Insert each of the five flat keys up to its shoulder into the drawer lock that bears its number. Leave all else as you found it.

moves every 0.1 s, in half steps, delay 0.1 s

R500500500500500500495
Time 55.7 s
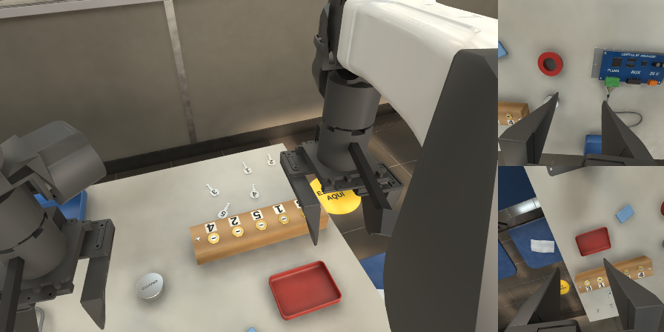C542 R528588310500600498402499478075 L440599286498600498402498479075

R487500509500504500500
R469500525502512500492
R449504547504524501500
R430512565504532501491
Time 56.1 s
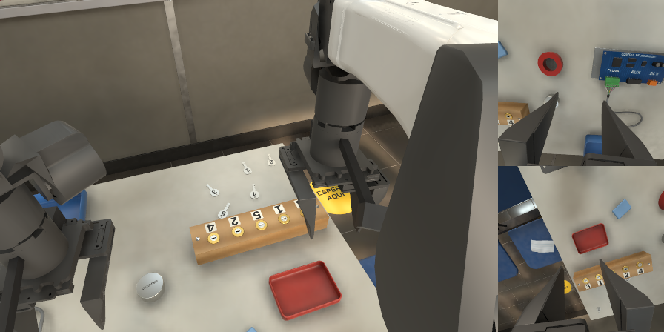C542 R524588313499600499401499484062 L440599286498600498402498479075

R416518574504536499500
R410520572504536499491
R408524570504536501500
R412530571502534500494
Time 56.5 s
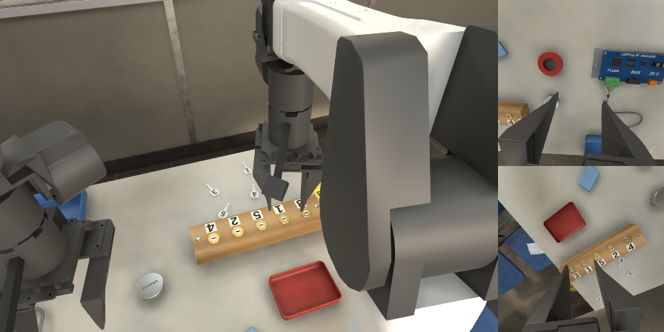C542 R508591327499600503400499508044 L440599286498600498402498479075

R415544567502532499500
R421558561502530499494
R429572552500524500500
R441584547500516500500
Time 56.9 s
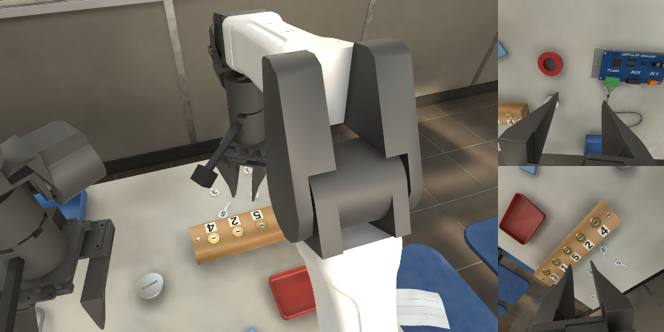C542 R492601340500600505404498529032 L440599286498600498402498479075

R453582540
R464564528
R475540518
R488518507500502500497
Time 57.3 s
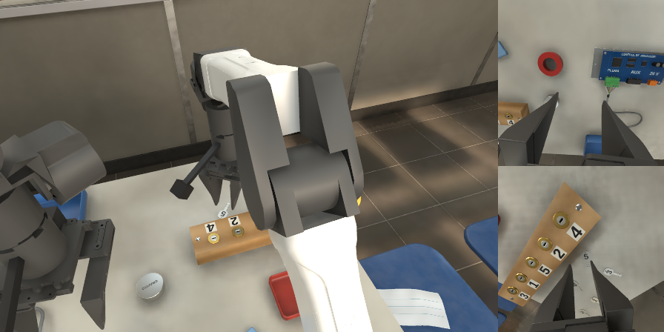C542 R483615347500600506406498534032 L440599286498600498402498479075

hold
hold
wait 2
R498518501502498500500
R495532503503496503500
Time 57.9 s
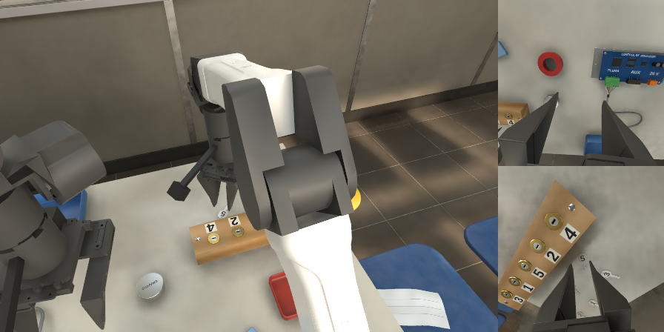C542 R482616347500600506406498535029 L440599286498600498402498479075

R498538500
R498532500501498502500
R498522501
R496516499
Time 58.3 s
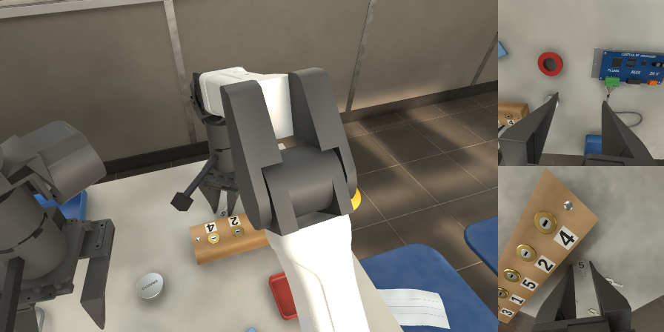C542 R482622348498600507406496533029 L440599286498600498402498479075

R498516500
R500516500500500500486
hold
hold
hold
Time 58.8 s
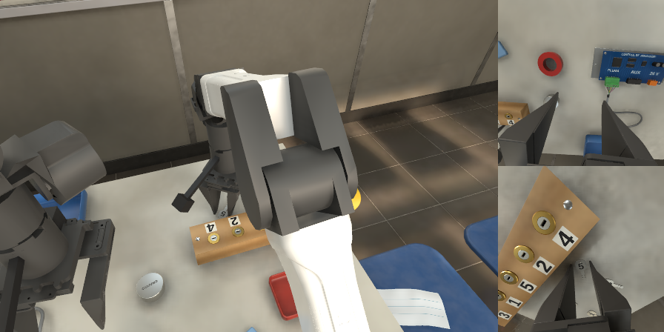C542 R482622348498600507406495533029 L440599286498600498402498479075

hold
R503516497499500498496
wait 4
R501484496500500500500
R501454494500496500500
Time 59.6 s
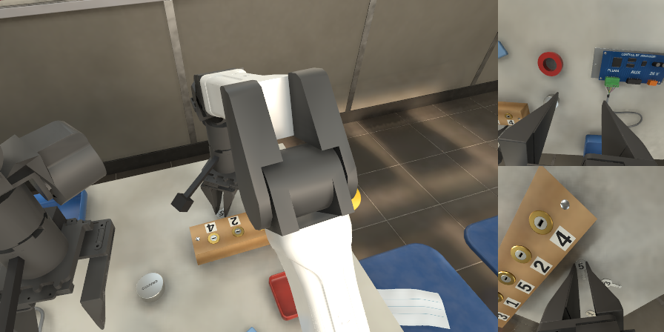C542 R482622348497600507406494533017 L440599286498600498402498479075

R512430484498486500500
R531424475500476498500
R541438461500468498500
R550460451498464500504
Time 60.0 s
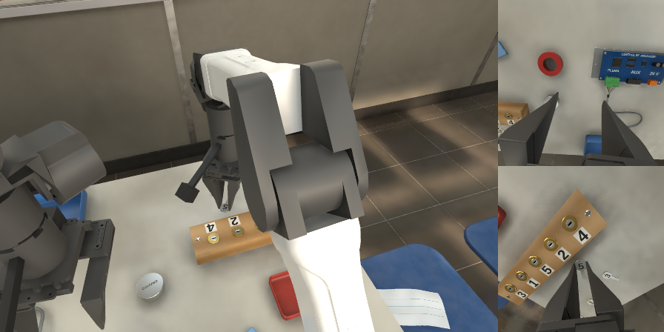C542 R485611343497600505403496522018 L440599286498600498402498479075

R555484446494462499500
R556498442493460496506
R552502441495460497500
R548500442495460497500
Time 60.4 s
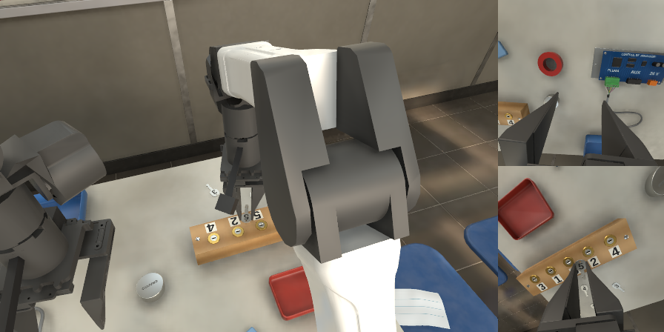C542 R496608333499600500400499496017 L440599286498600498402498479075

R547498444497460497500
R544500447495464497500
R532514456484476496500
R516528471475490492500
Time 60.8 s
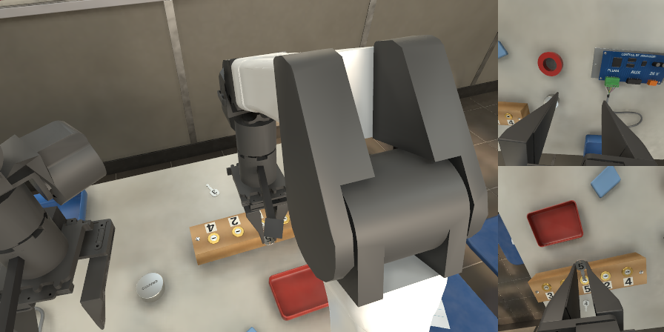C542 R505608321501600495404500471017 L440599286498600498402498479075

R505542487471498491500
R504546501475500492500
R497532514485498494500
R495512521496500499500
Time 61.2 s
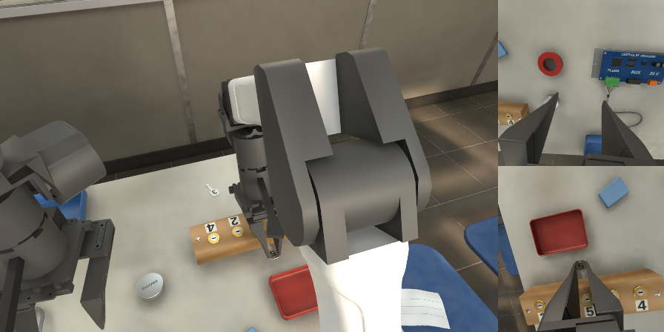C542 R505617320507597478405500468017 L440599286498600498402498479075

R494490525512500503500
R493478521525500508500
R492472533538500512500
R487472544544500515500
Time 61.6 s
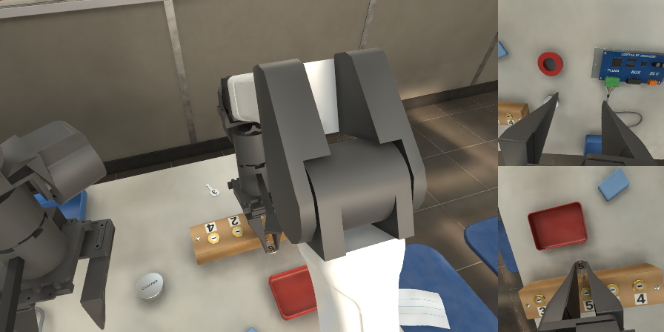C542 R505615322505599485405500469018 L440599286498600498402498479075

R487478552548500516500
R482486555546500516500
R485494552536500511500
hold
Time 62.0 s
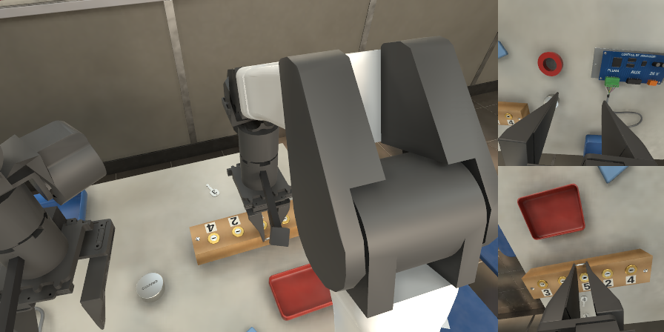C542 R504611327497600508405500469018 L440599286498600498402498479075

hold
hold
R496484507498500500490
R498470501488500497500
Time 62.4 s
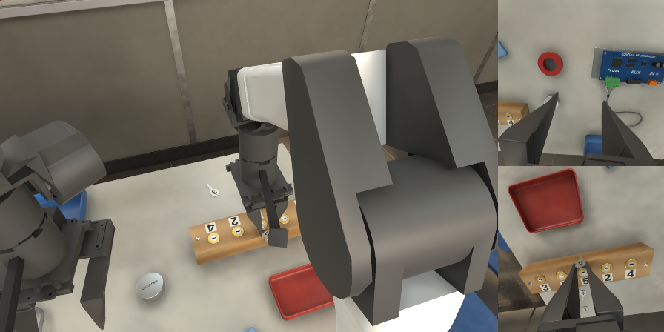C542 R503611329496599511405500468017 L440599286498600498402498479075

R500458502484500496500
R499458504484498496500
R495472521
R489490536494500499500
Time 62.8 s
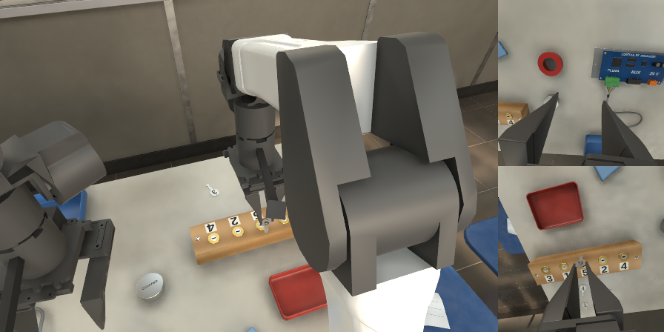C542 R503603330499600502405499468017 L440599286498600498402498479075

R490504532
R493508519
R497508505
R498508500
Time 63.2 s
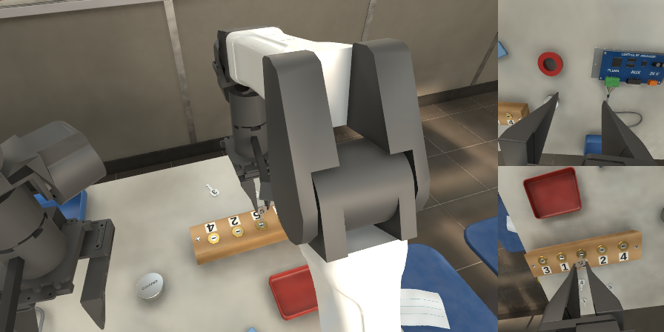C542 R501604335499600501405499468017 L440599286498600498402498479075

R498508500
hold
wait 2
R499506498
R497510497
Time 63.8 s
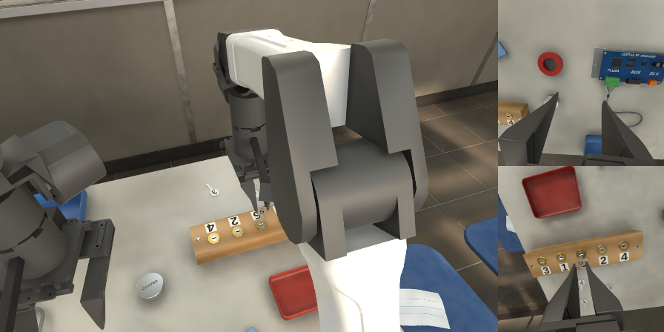C542 R501604335499600501405499468017 L440599286498600498402498479075

R497512497
R499514498
R499516498
R499518498
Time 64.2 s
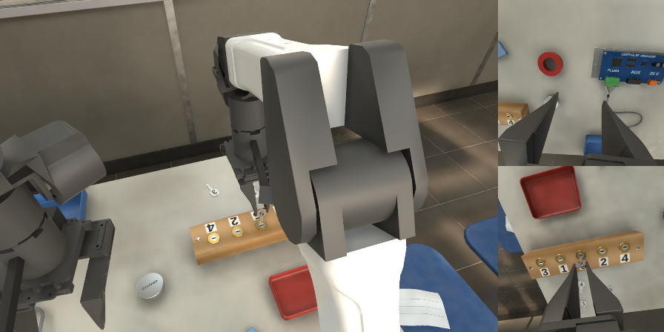C542 R501606335499600501405499468017 L440599286498600498402498479075

hold
hold
hold
R498512500
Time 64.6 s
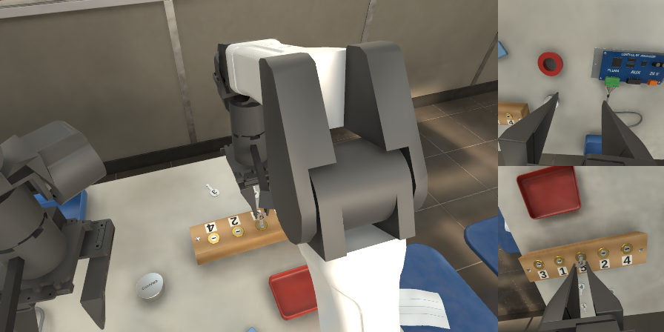C542 R501608335499600501405499468017 L440599286498600498402498479075

R500522500
R500528500
R496528499
R496524499
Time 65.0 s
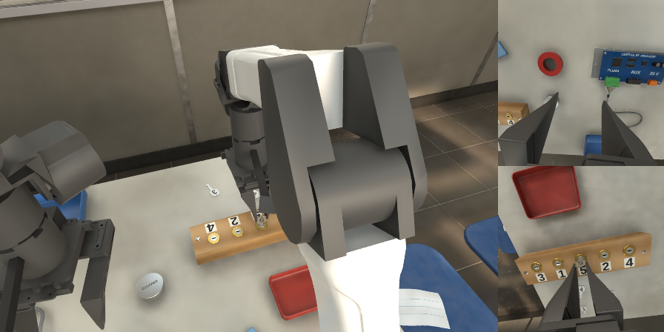C542 R501610335499600501405499468017 L440599286498600498402498479075

R500526500
hold
hold
hold
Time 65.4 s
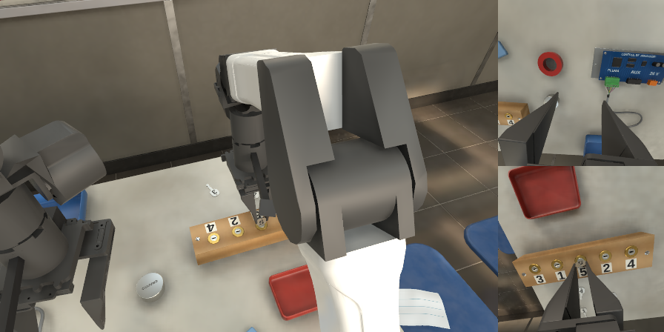C542 R501611335499600501405499468017 L440599286498600498402498479075

R500514500
R500510502498500500513
R498510501
hold
hold
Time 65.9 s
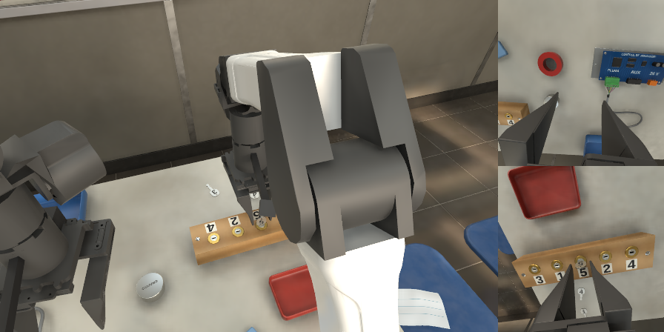C542 R501612335499600501405499468030 L440599286498600498402498479075

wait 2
R494480507502498500500
R486460513504494501500
R468472535509484504500
R451500554515474508500
R443526564516470508500
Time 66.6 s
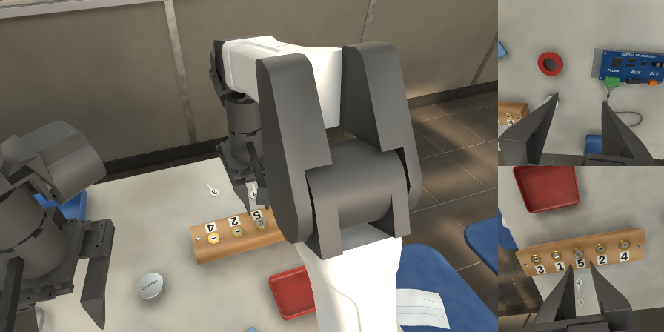C542 R498606338498600504407499464030 L440599286498600498402498479075

R443538564516472508500
R443538562515476508500
R444534560513478507500
R447528555511480507500
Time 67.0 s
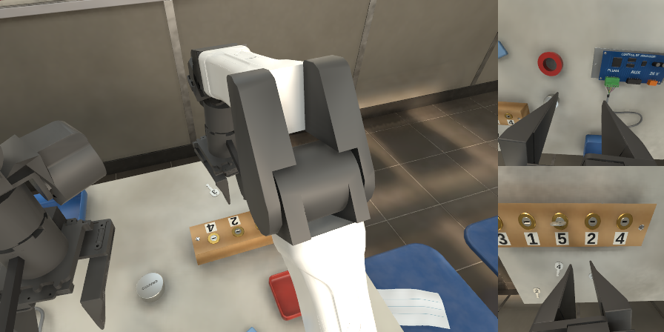C542 R487613351491599514415499447030 L440599286498600498402498479075

R453524546509482504500
R464520536507486504500
R472516528505490503500
R483510516
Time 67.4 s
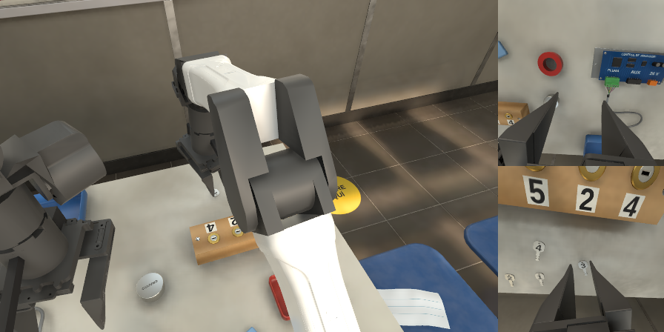C542 R478617360485597520422501438030 L440599286498600498402498479075

hold
R498504501500498500500
hold
R497504497
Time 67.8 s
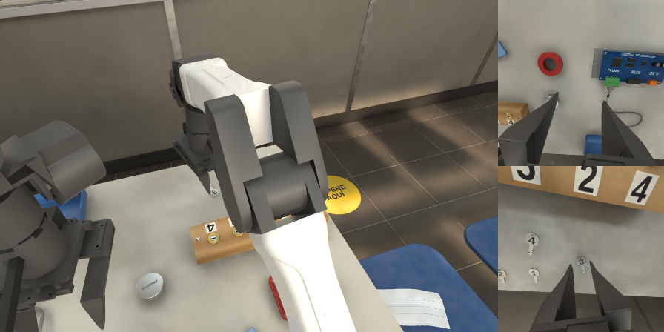C542 R477618363484596521423501436030 L440599286498600498402498479075

hold
R497506497
R496510501498498500500
R495516503
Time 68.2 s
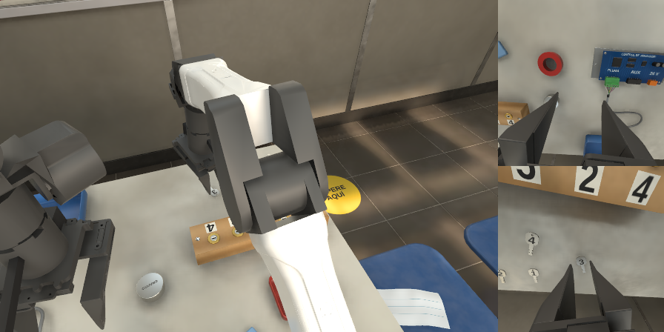C542 R477618362484596521423501436030 L440599286498600498402498479075

R495520503498498500500
R496520501
R496516501
R496514499
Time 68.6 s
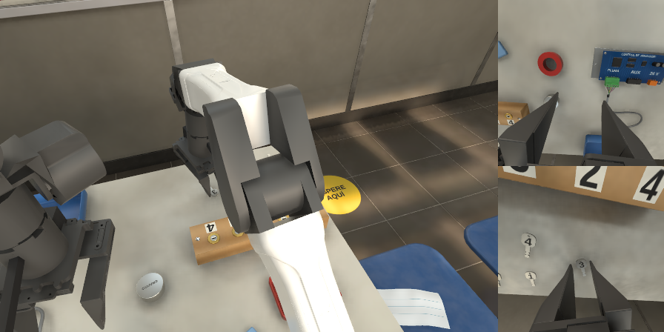C542 R476621363484597520424501435030 L440599286498600498402498479075

R497512497
R497514495498500500485
hold
hold
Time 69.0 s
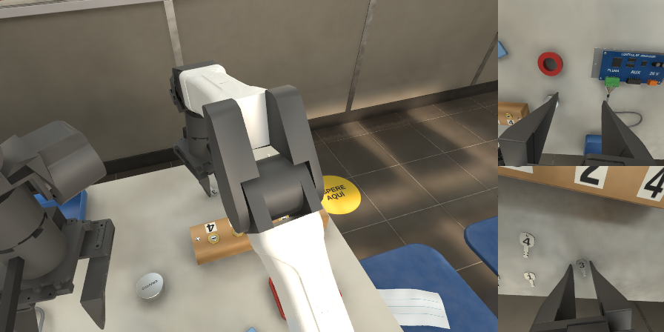C542 R476621363484596521424501436024 L440599286498600498402498479075

R499514496498498500496
hold
hold
hold
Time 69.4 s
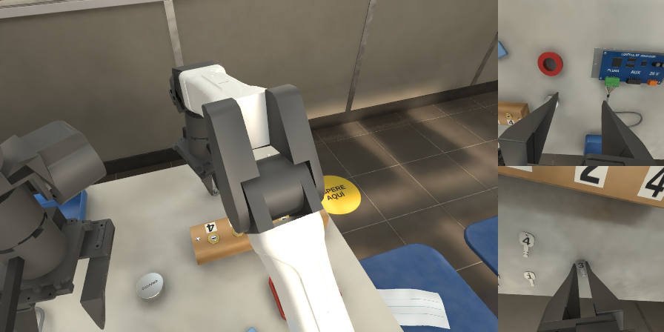C542 R476621364484596521424502435017 L440599286498600498402498479075

hold
R513496489494508499500
R529482485493518496500
R533482477489526495500
R534486478489530495500
R536488478487534495500
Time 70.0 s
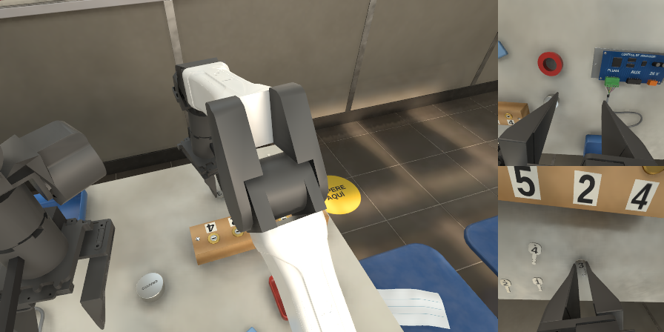C542 R480620361488598518418500443017 L440599286498600498402498479075

R536492480489534495500
R533502482491530496500
R531514483492524498500
R520520486494514499500
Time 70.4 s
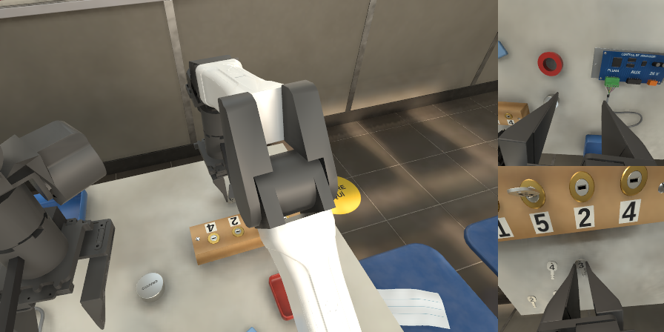C542 R487620356495599511407499462017 L440599286498600498402498479075

R510518494497506497510
R504512499500502498508
R507512498
R503510497498500500500
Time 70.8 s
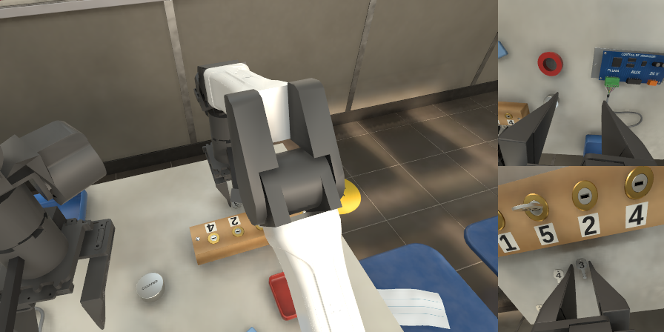C542 R489622355496600509405499468022 L440599286498600498402498479075

hold
R503508497498500500493
R502508499
R503510497499500498495
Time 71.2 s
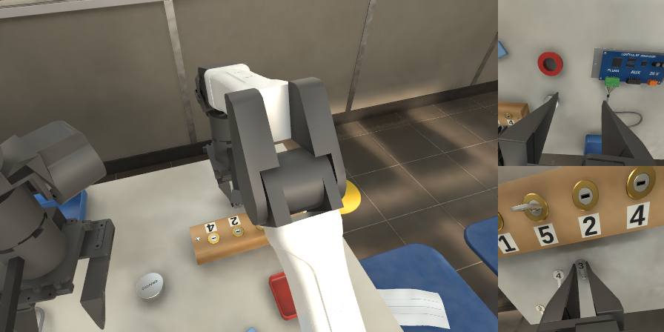C542 R489622355496599509405499468018 L440599286498600498402498479075

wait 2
R502484499498500500500
R505458495
R524444487
R544444472499500498500
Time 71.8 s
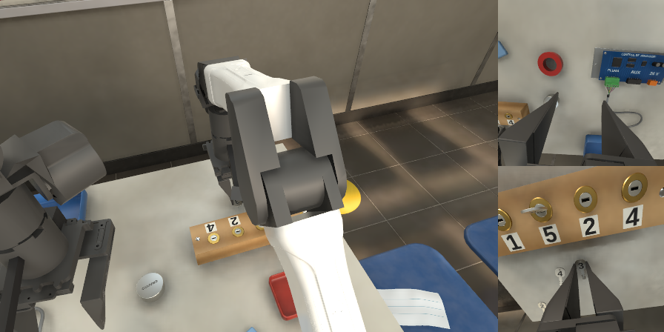C542 R490619354496600509405499468017 L440599286498600498402498479075

R564440458497500497500
R573438448495500497500
R581454442495500497500
R584476437493500496500
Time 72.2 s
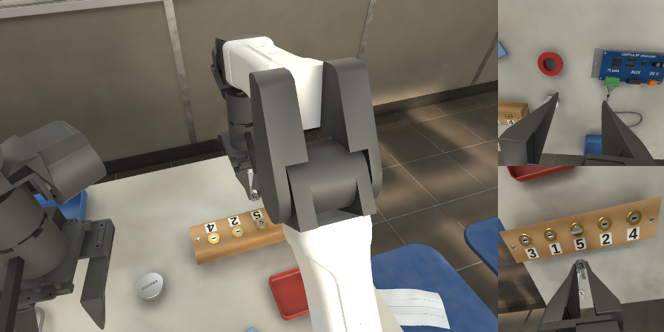C542 R501608347498600505405500468017 L440599286498600498402498479075

R584494435493500496500
R584500437493500496500
R578502443495500497500
R568506451493500496500
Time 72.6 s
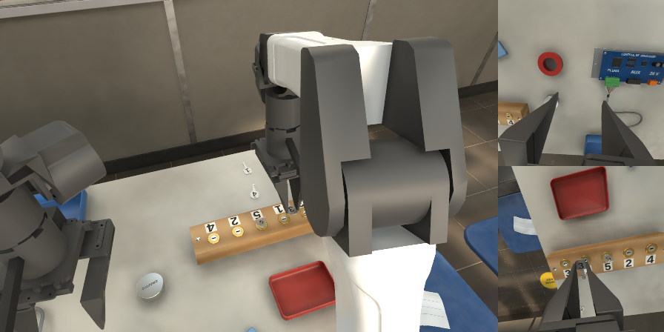C542 R519605333501600499405501468017 L440599286498600498402498479075

R543526459483500494500
R520546470475500492500
R508560485473500491500
R505560497475500492500
